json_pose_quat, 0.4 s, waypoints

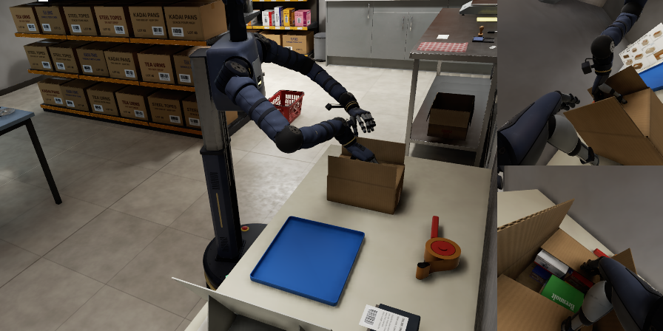R 559 -159 891, 0 0 -100, 96 -27 0, 96, tips 15 -12 122, 21 105 124, 4 108 126, -13 107 122, -28 103 103. L 546 34 968, 25 -60 -76, -31 70 -65, 96, tips 15 12 123, 21 -106 124, 4 -106 125, -13 -107 122, -28 -104 102. Base. Camera 503 -1657 1786, -24 84 -49, 97 22 -9
{"right": {"position": [0.559, -0.159, 0.891], "rotation": [0.002, 0.798, 0.603, 0.001], "gripper": 0.096, "thumb": [0.015, -0.012, 0.122], "index": [0.021, 0.105, 0.124], "middle": [0.004, 0.108, 0.126], "ring": [-0.013, 0.107, 0.122], "little": [-0.028, 0.103, 0.103]}, "left": {"position": [0.546, 0.034, 0.968], "rotation": [0.063, -0.192, 0.919, -0.339], "gripper": 0.096, "thumb": [0.015, 0.012, 0.123], "index": [0.021, -0.106, 0.124], "middle": [0.004, -0.106, 0.125], "ring": [-0.013, -0.107, 0.122], "little": [-0.028, -0.104, 0.102]}, "base": [0.000, 0.000, 0.000]}

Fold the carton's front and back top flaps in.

{"right": {"position": [0.560, -0.160, 0.888], "rotation": [0.002, 0.797, 0.603, -0.001], "gripper": 0.089, "thumb": [0.015, -0.008, 0.123], "middle": [0.004, 0.106, 0.126], "little": [-0.028, 0.105, 0.102]}, "left": {"position": [0.598, 0.053, 0.959], "rotation": [0.016, -0.049, 0.932, -0.358], "little": [-0.028, -0.104, 0.103]}}
